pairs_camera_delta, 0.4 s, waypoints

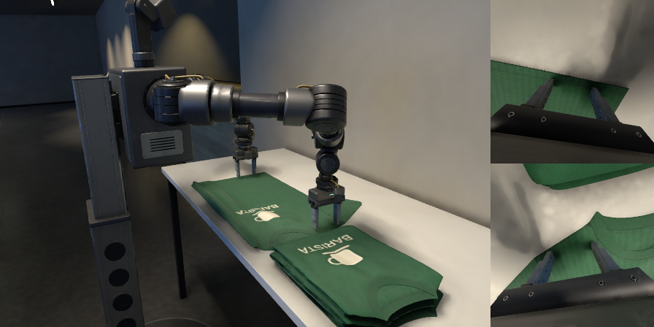R 263 193 1216, 4 96 28, -91 15 -39, 71. L 4 45 1766, 4 96 28, 91 -15 39, 70. Base. Camera 555, -4 -96 -28

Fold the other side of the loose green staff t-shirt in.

R: position x=+1 y=+8 z=+2 rotation rx=+0.3 ry=+0.0 rz=-0.3 grip=-1 | L: position x=+0 y=+8 z=+2 rotation rx=-0.1 ry=-0.2 rz=-0.4 | base forward=-1 left=+0 turn_left=+0.0
